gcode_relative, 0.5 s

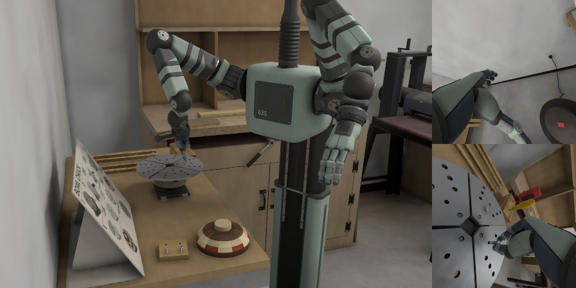R 211 -328 139, -19 12 -97, -63 -77 3, 1, tips 13 28 104, 13 47 106, 6 37 57, -8 35 51. L 416 351 319, -1 1 -100, -98 -18 0, 81, tips 13 31 88, 18 -110 90, 4 -111 90, -11 -111 88. Base. Camera 1191 690 654, -71 -63 -32, -66 75 1

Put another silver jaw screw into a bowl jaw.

T1 G91 G1 X2.2 Y0.5 Z-2.7 A-0.5 B-0.6 C0.0 S0.0
